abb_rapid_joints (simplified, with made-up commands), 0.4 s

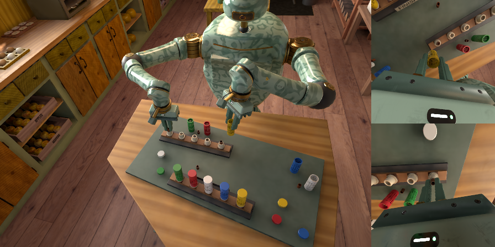R joints 109 50 -87 104 135 -118 -92, 518 -248 79, -1 0 -100, 11 -99 0, 10. L joints 106 15 -65 91 137 -135 -100, 526 21 177, 12 -13 -98, -72 -69 0, 27. Torso joints 211. Base. Camera 1092 89 808, -62 -27 -74, -29 95 -11
T_ROB_R: MoveAbsJ [108.9,50.5,-87.1,104.5,134.5,-117.8,-92.1], v10, fine, tool0;
T_ROB_R: g_MoveTo 10.3;
T_ROB_L: MoveAbsJ [105.8,14.6,-65.2,91.4,137.5,-135.3,-99.9], v10, fine, tool0;
T_ROB_L: g_MoveTo 26.8;
Set_torso [210.6];
Set_base [0.0,0.0,0.0];

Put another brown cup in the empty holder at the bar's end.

T_ROB_R: MoveAbsJ [106.3,50.7,-86.8,104.7,131.6,-116.1,-93.2], v30, fine, tool0;
T_ROB_R: g_MoveTo 7.4;
T_ROB_L: MoveAbsJ [105.7,14.5,-65.2,90.9,137.3,-135.4,-100.1], v10, fine, tool0;
T_ROB_L: g_MoveTo 25.6;
Set_base [0.0,-0.1,0.0];
